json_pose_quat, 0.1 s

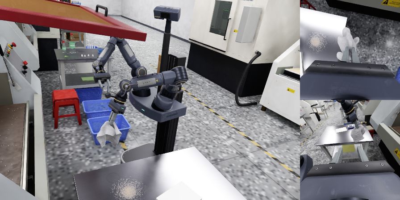R 472 7 1091, 16 93 -34, 99 -17 0, 46. L 592 323 1015, 43 7 -90, -3 -100 -9, 7. Camera 1095 1296 1686, -56 -71 -43, -81 58 9
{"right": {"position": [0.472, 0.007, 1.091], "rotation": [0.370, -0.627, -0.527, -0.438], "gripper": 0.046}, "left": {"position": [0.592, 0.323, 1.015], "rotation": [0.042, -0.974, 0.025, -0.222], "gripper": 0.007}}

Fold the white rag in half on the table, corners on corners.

{"right": {"position": [0.471, 0.007, 1.091]}, "left": {"position": [0.559, 0.296, 1.050], "rotation": [0.033, -0.978, 0.083, -0.190], "gripper": 0.005}}
